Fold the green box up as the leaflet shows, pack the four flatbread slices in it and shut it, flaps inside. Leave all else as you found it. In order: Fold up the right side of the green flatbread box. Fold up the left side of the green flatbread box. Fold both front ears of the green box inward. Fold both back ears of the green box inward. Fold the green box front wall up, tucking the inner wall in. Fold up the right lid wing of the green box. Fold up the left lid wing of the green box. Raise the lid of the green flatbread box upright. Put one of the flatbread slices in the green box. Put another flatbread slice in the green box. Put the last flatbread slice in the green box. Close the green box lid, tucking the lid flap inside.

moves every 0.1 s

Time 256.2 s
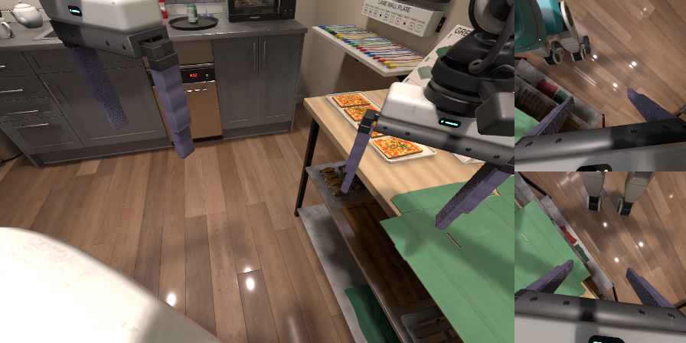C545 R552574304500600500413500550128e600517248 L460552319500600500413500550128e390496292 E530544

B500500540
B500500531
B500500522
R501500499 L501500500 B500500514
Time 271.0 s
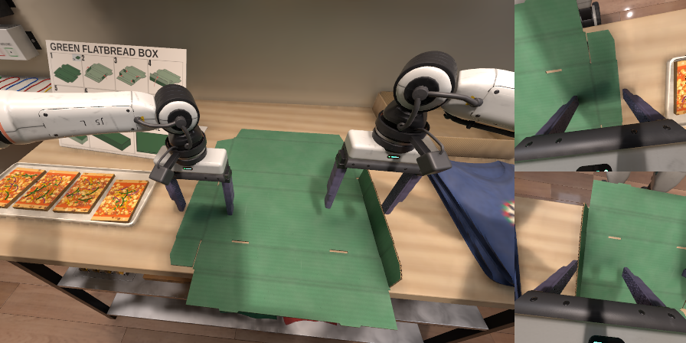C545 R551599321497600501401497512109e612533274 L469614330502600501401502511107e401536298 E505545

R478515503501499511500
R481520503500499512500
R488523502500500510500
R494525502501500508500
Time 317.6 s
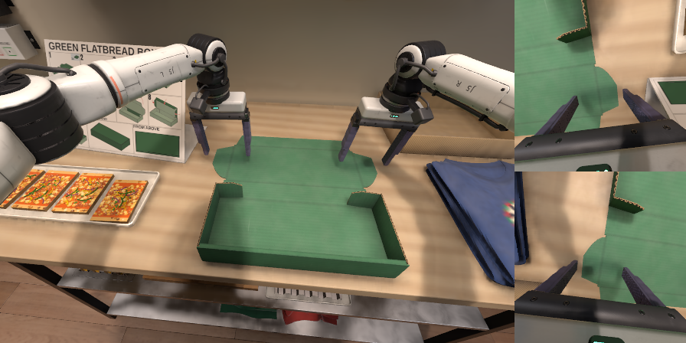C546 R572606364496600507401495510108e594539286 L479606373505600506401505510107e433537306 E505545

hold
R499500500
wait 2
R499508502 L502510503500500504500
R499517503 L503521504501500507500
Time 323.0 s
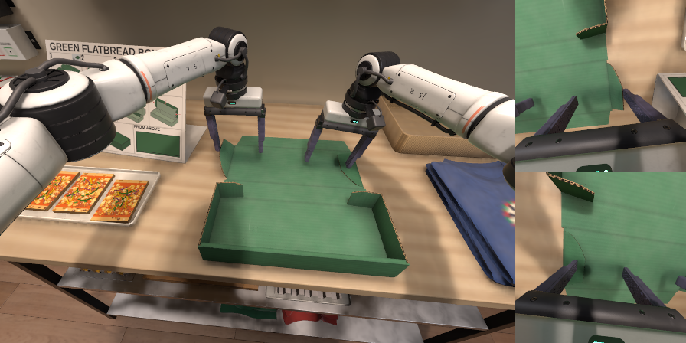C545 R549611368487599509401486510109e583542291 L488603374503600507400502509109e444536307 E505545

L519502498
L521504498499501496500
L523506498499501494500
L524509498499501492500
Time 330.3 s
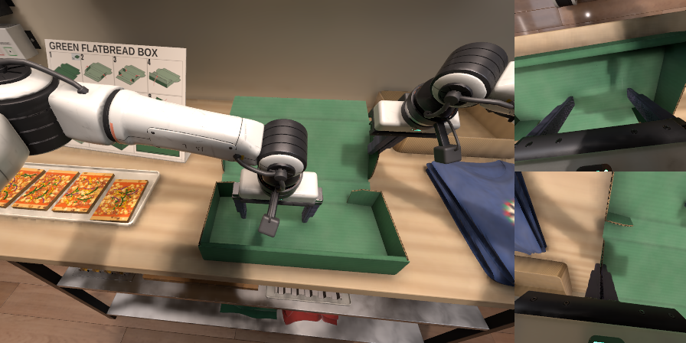C545 R570590356505587549400500509002e618531267 L509613324502596527400500508127e434533307 E505545

hold
hold
hold
R501500501
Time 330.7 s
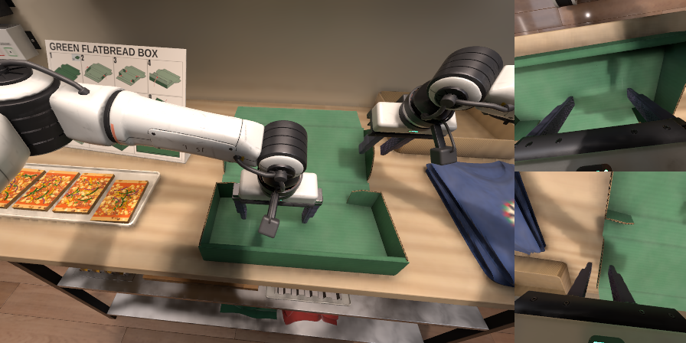C545 R570590356505586551400500510040e618532267 L509613324502596527400500508127e434534307 E505545

R500496498501500500500
R500489494501500500540
R499482493499506504540
R497479494496515509540
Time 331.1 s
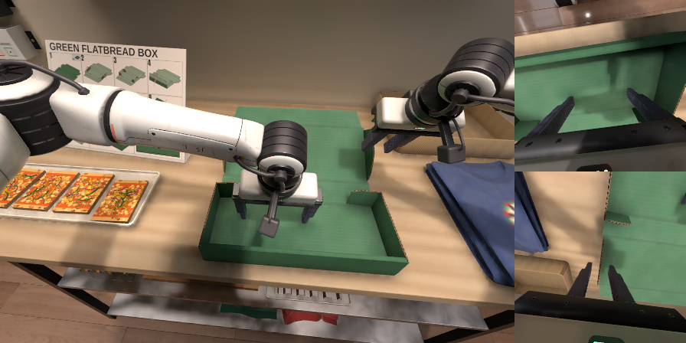C545 R570587354505585552401499511040e619531266 L509613324502596527400500508127e434534307 E505545

R494483504493525514540
R492490517491535518540
R491497526490541519540
R491501528489542519540
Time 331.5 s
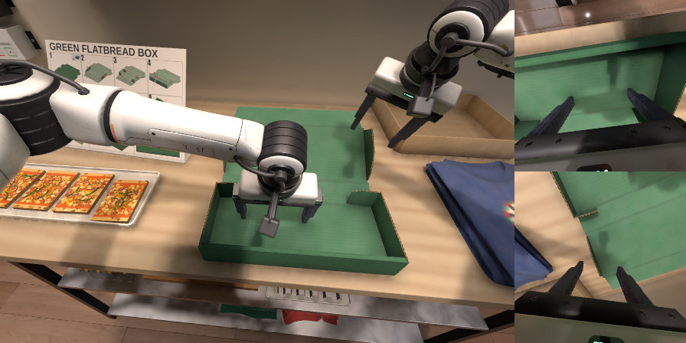C545 R567580359504592538422479559090e610528275 L509613324502596527400500508127e434534307 E505545

R492502527490543517538
R492501527490544514500
R493501524492537510500
R495502518494527506500
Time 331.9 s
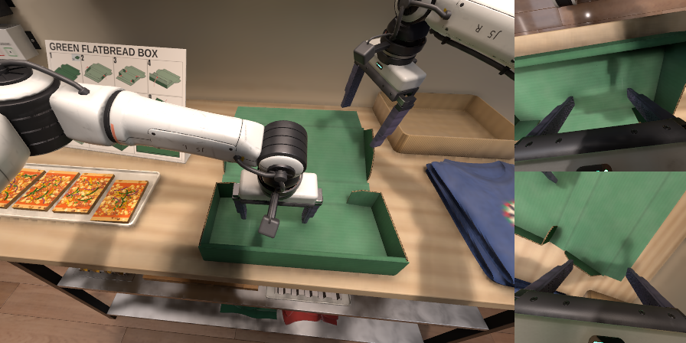C545 R563580370502598521476480595128e590527288 L509613324502596527400500508127e434534307 E505545

R498502515496521504500
R498501514496520504500
R498501512497517503500
R499501507499509501500
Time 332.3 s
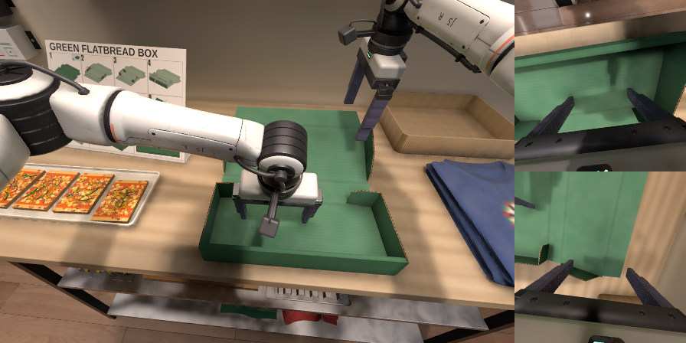C545 R561581375500599514507486599128e574526293 L509613324502596527400500508127e434534307 E505545

R501501504500503500500
hold
hold
R500497502500499499500
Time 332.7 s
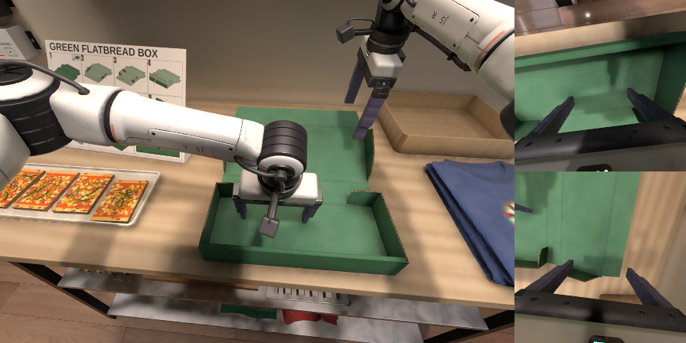C545 R561580376501599514510486599128e572526293 L509613324502596527400500508127e434534307 E505545

R500497503
R499509504
R500524505
R501528504
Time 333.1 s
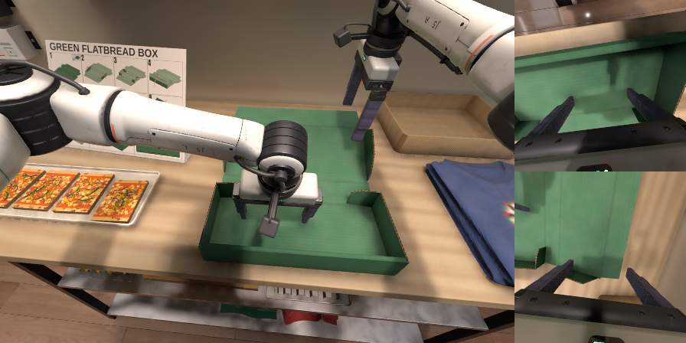C545 R561584377501599514509486599128e569528294 L509613324502596527400500508127e434534307 E505545

R500524502
R500514496
R499504488
R500490483
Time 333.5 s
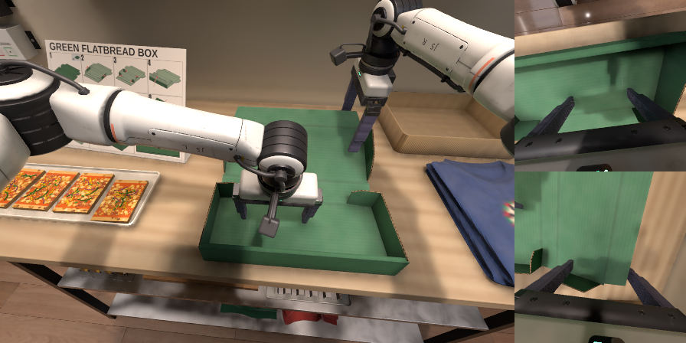C545 R561590375502599514509485599128e577531293 L509613324502596527400500509127e434534307 E505545

R499479479
R497468468497499501500
R496460457496499501500
R495459446494499501500
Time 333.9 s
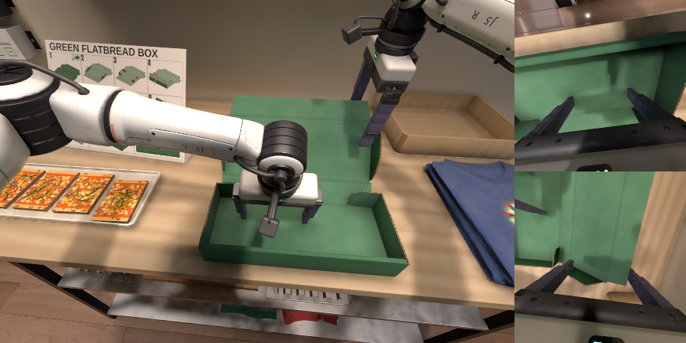C545 R560575363501599516509484598128e591525287 L509613324502596527400500509127e434534307 E505545

R494464441493499501500
R495472439492500501500e524481481
R495479439491500500500e522476477
R496485439491500500500e521476475
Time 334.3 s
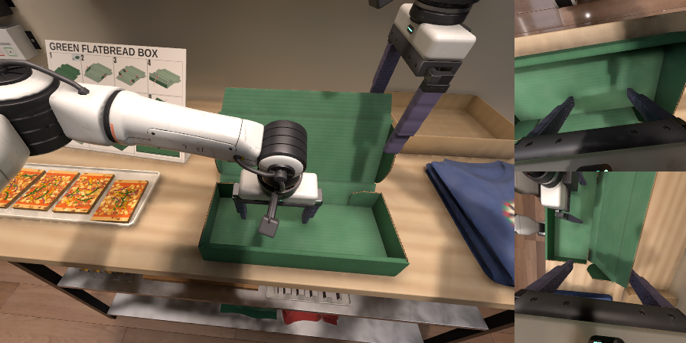C545 R558561337501600508509492599128e603516277 L509613324502596527400500509127e434534307 E505545

R496492446491500501460e516482479
R499497489492500501460e496491499
R503499537493499501460e471497522
R503501547495499501500
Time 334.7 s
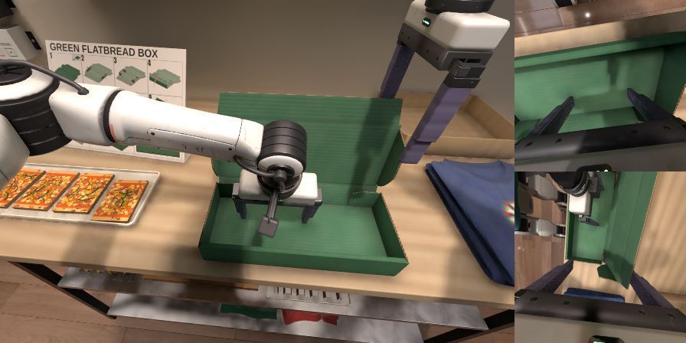C545 R557558331500600497508503600122e602511276 L509613324502596527400500509127e434534307 E505545

R501502525499500500460
R501500507501500499460
R501500502501500499460
R501501502501500500478
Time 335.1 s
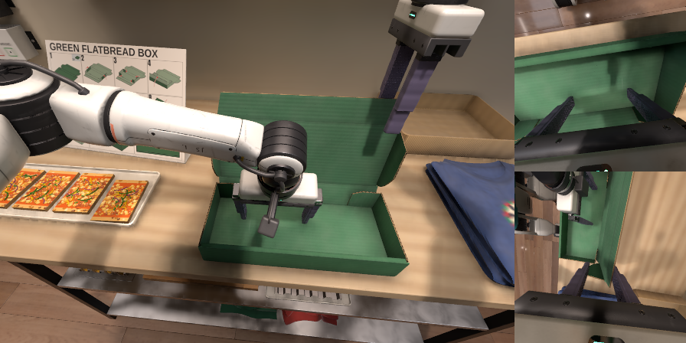C545 R558558337500600496508504600043e597511280 L509613324502596527400500509127e434534307 E505545

hold
R500501502500500500460
hold
hold
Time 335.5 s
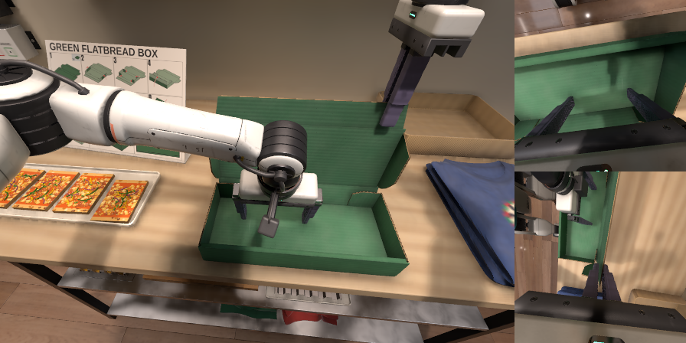C545 R558558338500600497509503600003e597511279 L509613324502596527400500509127e434534307 E505545

hold
R501502507504500500500
R502504517512500499500
R502506524517500499500
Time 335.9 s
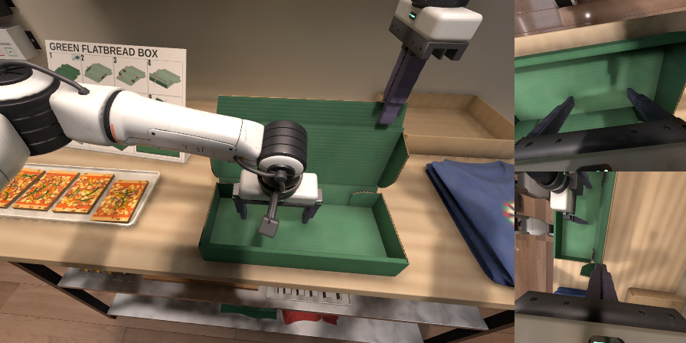C545 R558559341501600505509495599002e599511278 L509613324502596527400500509127e434534307 E505545

R502508526519499499500
R502510527520499499500
R502511526521500498500
R502513525521500498500
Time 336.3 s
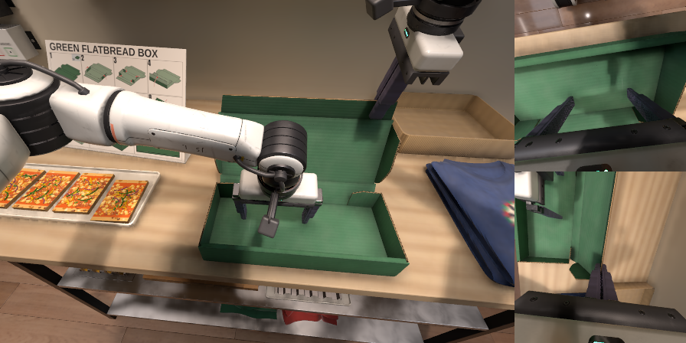C545 R559562351503594533509467594002e606514275 L509613324502596527400500509127e434534307 E505545

R502514525520499499500
R502515524519499499500
R502517524519500499500
R502518523519500499500
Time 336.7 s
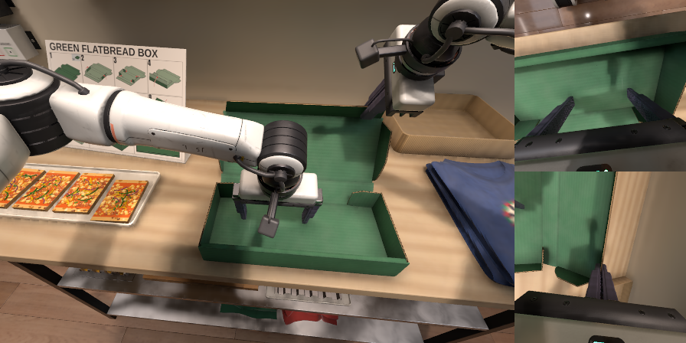C545 R560569361506580559507441580002e612520271 L509613324502596527400500509127e434534307 E505545

R502519522519499498500
R502520521519499498500
R502521520519500498500e504520500
R502522519519500498500
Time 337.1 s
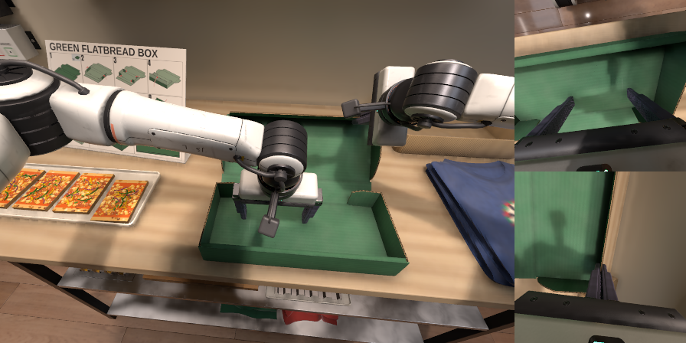C545 R560577369507560580505420559002e615528270 L509613324502596527400500509127e434534307 E505545

R503523518518500498500
R502518513514500499500
R501509507
R502500503495500500500
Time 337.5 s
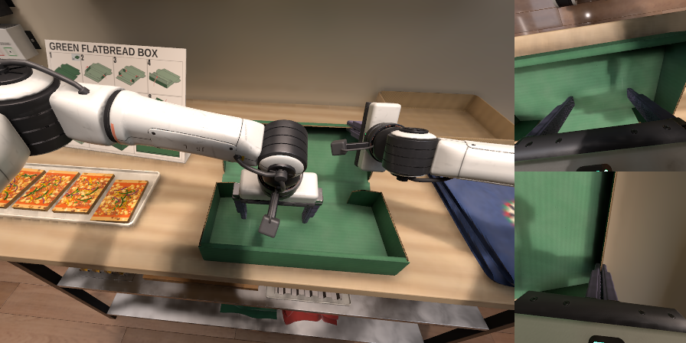C545 R561584374508543590504410542002e615538271 L509613324502596527400500509127e434533307 E505545

R502494501482500501500
R502491500474501502500e492482507
R503490499471501502500e485489513
R503490499468501502500e474487521
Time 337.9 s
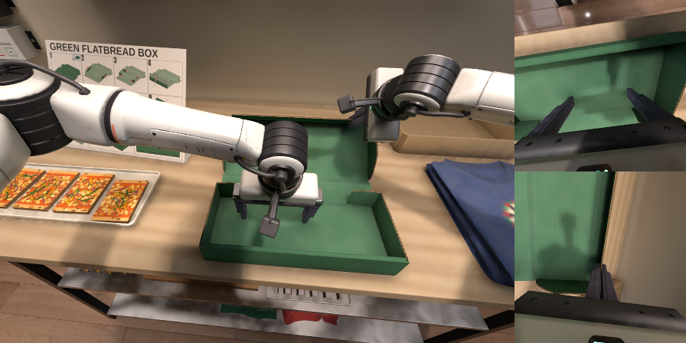C545 R560581373506573568506432573002e611530275 L509613324502596527400500509127e434534307 E505545

R502491499470501502500e466485525
R502492499473500501500e461485524
R502494499480500501528
R502497500491500500500
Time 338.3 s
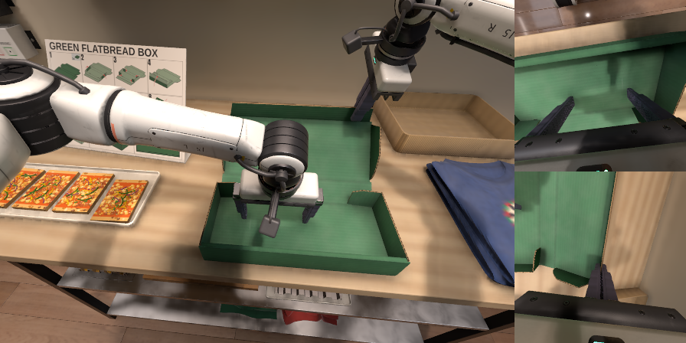C545 R560576372502595532508468594002e595524285 L510613324502596527400500509127e434533307 E505545

R502500501
hold
hold
R499501501500500499500
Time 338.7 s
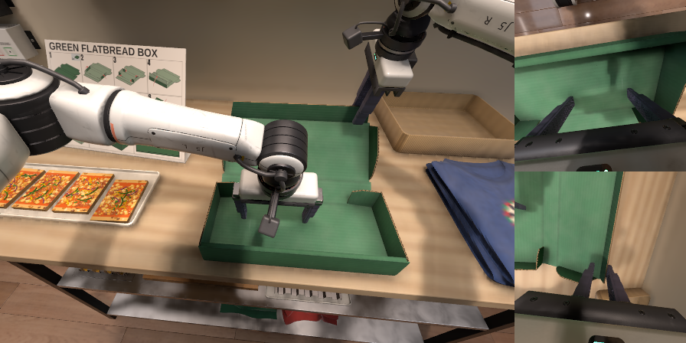C545 R561576371502595531508469595030e594524285 L509613324502596527400500509127e434533307 E505545

R499501501
hold
R500496500
R499485496
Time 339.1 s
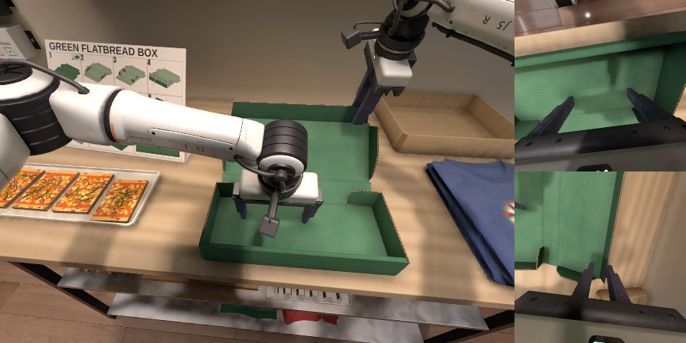C545 R561575371503595531508469595030e594523285 L509613324502596527400500509127e434533307 E505545

R499474492
R500467490
R500472492
R500486496
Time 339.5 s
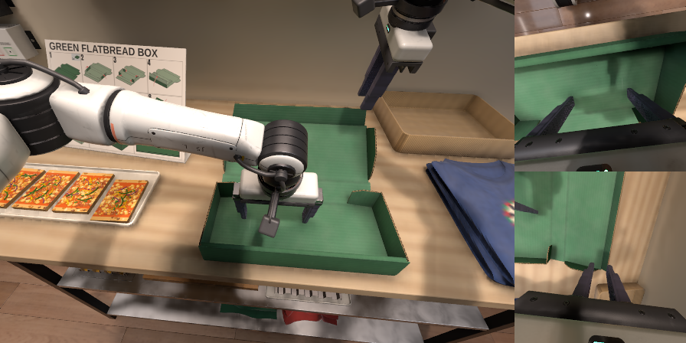C545 R560563367503595531508469595030e595517283 L509613324502596527400500509127e434533307 E505545

hold
hold
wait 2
R500502502
R501503503
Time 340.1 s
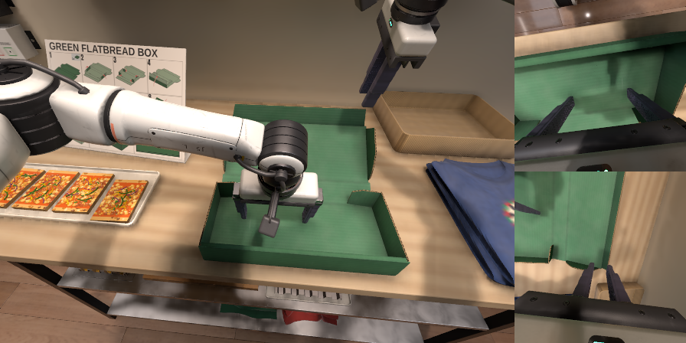C545 R560562367503595531508469595030e594517283 L509613324502596527400500509127e434533307 E505545

hold
hold
hold
R512502487500500500540 L499498499
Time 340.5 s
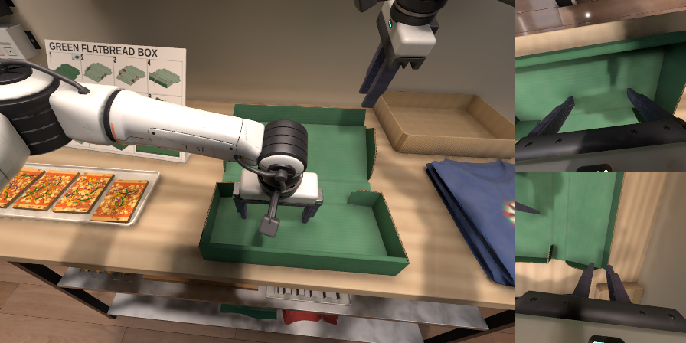C545 R561562366503595531508469595030e594517283 L509613324502596527400500509127e434533307 E505545

R525503471499500500540 L499483500498500500464
R533503462498500501540 L500465499
R534502459498500501540 L498457496500498500500
R535503459 L488458495499490498500
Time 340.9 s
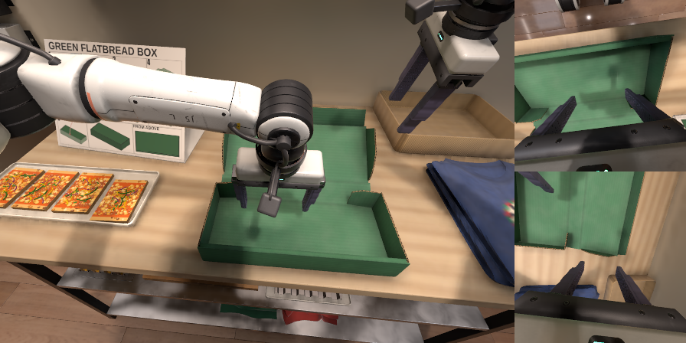C546 R575564350502595530508470595075e611519272 L508598322502597526400501506107e432527306 E505545

R535504458498500500500 L476462494498479495500
R534504458 L462475495496467492500
R534503458497500500500 L452489497495457490500e456497489
R535503458 L448498499495453490500e452499485
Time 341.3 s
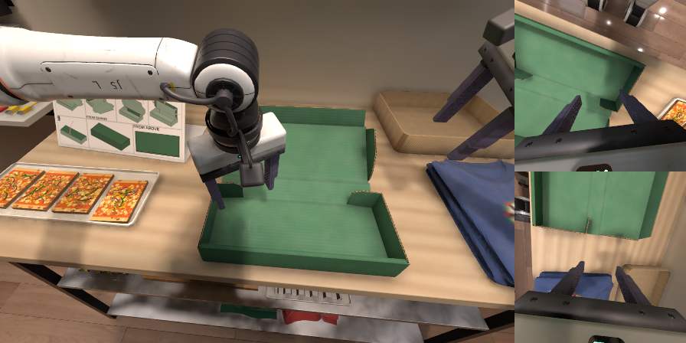C546 R590565332503596528508472596075e625523255 L491589321502598522412512454091e417523302 E505545

R533504461 L448500499495452491500
R521503475498500500500 L448501498495451492500
L447501498494451492500
L447502500495452493500
